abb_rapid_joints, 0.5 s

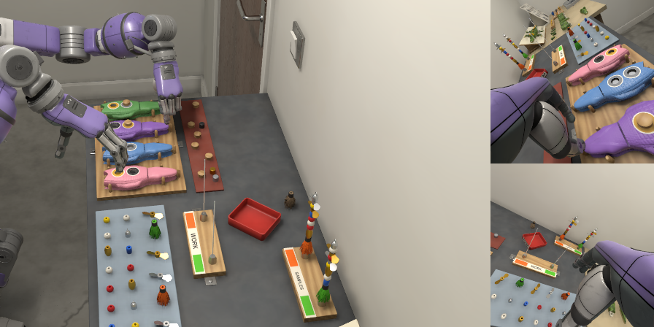R joints 129 59 -61 107 -103 98 -137, 521 -254 302, 0 0 -100, 100 0 0, 96, tips 15 -12 123, 21 106 124, 4 106 125, -13 107 122. L joints 84 37 -30 82 79 -90 -40, 581 192 80, -1 0 -100, -39 92 0, 17, tips 15 -24 125, 15 -69 126, 6 -43 74, -10 -40 66. Torso joints 379. Base. Camera 828 -1165 1088, -2 76 -65, 100 7 6
T_ROB_R: MoveAbsJ [128.7,58.6,-60.8,106.7,-102.7,98.2,-136.5], vmax, fine, tool0;
T_ROB_R: g_MoveTo 96.0;
T_ROB_R: Set_thumb [14.9,-12.0,123.1];
T_ROB_R: Set_index [21.1,105.6,124.2];
T_ROB_R: Set_middle [3.9,106.3,125.3];
T_ROB_R: Set_ring [-12.5,106.7,121.6];
T_ROB_L: MoveAbsJ [84.4,36.8,-30.4,82.0,79.1,-89.6,-39.8], vmax, fine, tool0;
T_ROB_L: g_MoveTo 16.9;
T_ROB_L: Set_thumb [14.8,-24.5,124.5];
T_ROB_L: Set_index [14.8,-69.3,126.0];
T_ROB_L: Set_middle [6.1,-43.4,74.1];
T_ROB_L: Set_ring [-9.8,-39.8,66.0];
Set_torso [379.3];
Set_base [0.0,0.0,0.0];

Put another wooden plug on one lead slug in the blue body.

T_ROB_R: MoveAbsJ [128.7,58.6,-60.8,106.8,-102.7,98.2,-136.5], vmax, fine, tool0;
T_ROB_L: MoveAbsJ [92.3,26.0,-33.7,51.8,71.7,-80.1,-51.9], vmax, fine, tool0;
T_ROB_L: g_MoveTo 16.7;
T_ROB_L: Set_thumb [14.9,-24.6,124.5];
T_ROB_L: Set_index [14.8,-68.3,125.0];
T_ROB_L: Set_middle [5.8,-43.8,74.4];
T_ROB_L: Set_ring [-9.9,-39.8,66.1];
Set_base [0.0,-0.1,0.0];
